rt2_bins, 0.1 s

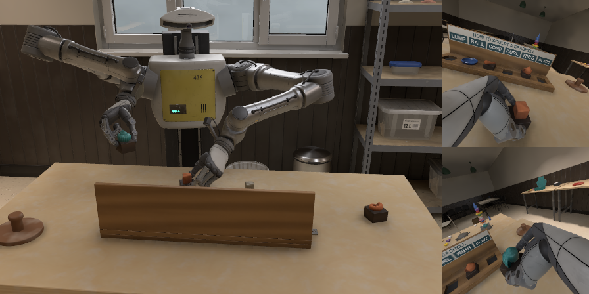R 616 -202 161, 67 37 -65, 48 -88 0, 25, tips 14 21 134, 16 75 136, 7 49 68, -11 47 60. L 644 -14 28, 8 -75 -65, -99 -11 1, 26, tips 13 -19 134, 16 -76 135, 7 -47 80, -11 -44 71. Base. Camera 1836 -21 601, -93 8 -36, 9 100 -1

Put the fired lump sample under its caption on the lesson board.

0 128 128 128 128 128 128 230 128 128 128 128 128 128 128 128 128 128 128 128 128 128 128 128 128 128 229 128 128 128 128 128 129 128 128 127 128 128 127 128 128 128
